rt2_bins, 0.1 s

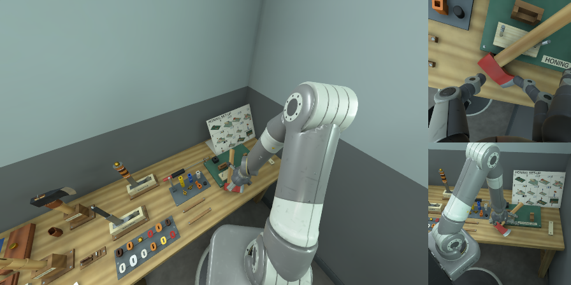R 454 78 100, 19 14 -97, 77 -63 6, 58, tips 0 -42 176, 30 124 157, 0 40 178, -30 124 157. Base. Camera 20 166 917, 68 7 -73, 10 -99 0

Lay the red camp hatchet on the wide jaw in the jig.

0 128 128 126 132 122 135 157 128 128 128 128 128 128 128 128 128 128 128 128 128 128 128
